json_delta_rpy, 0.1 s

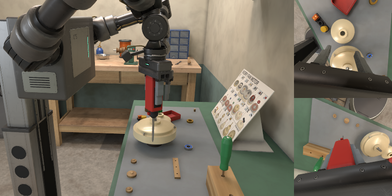R 428 -229 295, 0 0 -100, -58 81 0, 42. L 435 126 190, 0 1 -100, 89 -46 -1, 66. Base. Camera 463 -956 539, -7 95 -32, 100 8 2

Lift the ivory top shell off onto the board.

{"right": {"position": {"x": -2.4, "y": -7.8, "z": -0.1}, "rotation": {"roll": 0.2, "pitch": -0.1, "yaw": -0.9}, "grip": 0.27}, "left": {"position": {"x": -2.2, "y": -23.7, "z": -1.5}}}
